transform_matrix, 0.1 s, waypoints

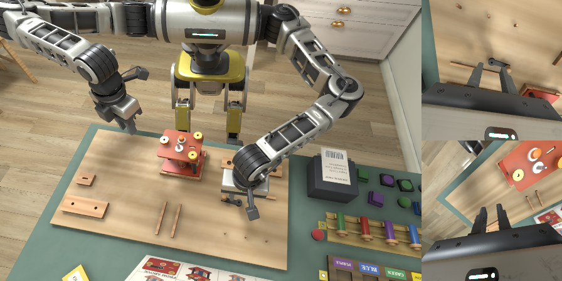R 390 -185 204, 1 0 -100, 50 87 1, 22. L 514 125 71, 0 0 -100, -8 -100 0, 37. Base. Camera 758 59 742, -53 -4 -84, -7 100 0
right matrix: -0.867 0.499 0.008 0.390 0.499 0.867 0.004 -0.185 -0.005 0.007 -1.000 0.204; gripper: 0.022
left matrix: 0.997 -0.083 0.003 0.514 -0.083 -0.997 -0.003 0.125 0.003 0.002 -1.000 0.071; gripper: 0.037
base: 0.000 0.000 0.000

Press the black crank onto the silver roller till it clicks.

right matrix: -0.860 0.510 0.001 0.392 0.510 0.860 0.002 -0.234 0.000 0.002 -1.000 0.204
left matrix: 0.997 -0.083 0.004 0.514 -0.083 -0.997 -0.003 0.126 0.004 0.003 -1.000 0.071
